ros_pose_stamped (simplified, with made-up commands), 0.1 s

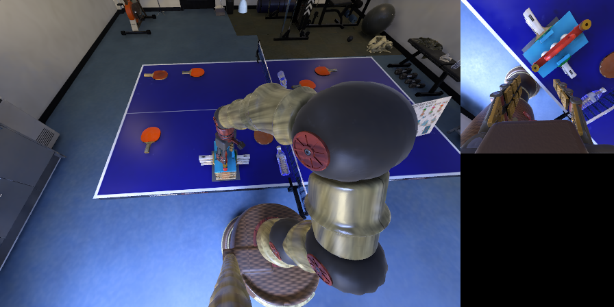R 428 188 345, 1 0 -100, 80 -61 1, 72. Base. Head -3 60. Camera 42 191 1038, 49 -3 -87, -5 -100 0
pose: {position: {x: 0.4285, y: 0.1884, z: 0.3454}, orientation: {x: 0.896, y: 0.444, z: 0.004, w: 0.003}}
gripper: {position: 0.0720}
base: {forward: 0.0000, left: 0.0000, turn_left: 0.000}
head: {pan: -0.050, tilt: 1.052}

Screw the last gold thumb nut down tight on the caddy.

pose: {position: {x: 0.4208, y: 0.1506, z: 0.3751}, orientation: {x: 0.896, y: 0.444, z: -0.001, w: 0.003}}
gripper: {position: 0.0903}
base: {forward: -0.0001, left: -0.0001, turn_left: 0.000}
